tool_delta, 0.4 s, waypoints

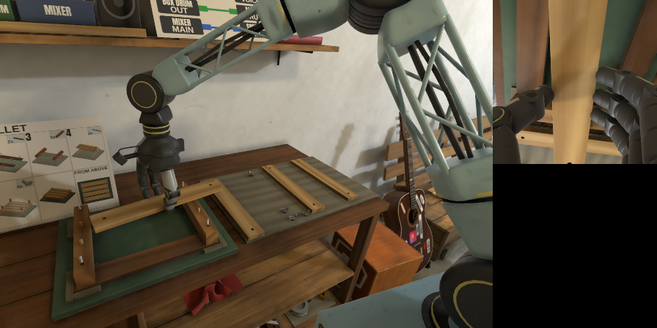R -198 405 592, -1 100 2, -62 -2 79, 49, tips 0 -39 175, 30 33 178, 0 33 178, -30 33 178. Base. Camera 546, 3 45 89, 100 -6 0

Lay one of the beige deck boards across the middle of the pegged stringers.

R556493518499501517485t500532489i500483495m500482495r500483496 B500500500
